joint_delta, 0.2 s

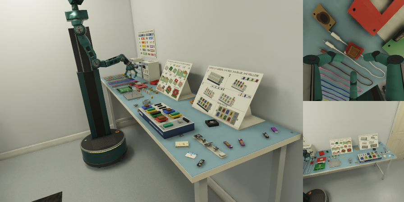R joints -77 10 93 15 -66 156, 146 415 78, 0 0 -100, 16 -99 0, 54, tips 0 -35 140, 31 18 141, -31 18 141. Torso joints 833. Base. Camera 2194 -145 509, -89 33 -32, 38 92 -11

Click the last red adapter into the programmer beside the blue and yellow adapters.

R498497457504545490499t500500500i500500500m500500500 B500500500
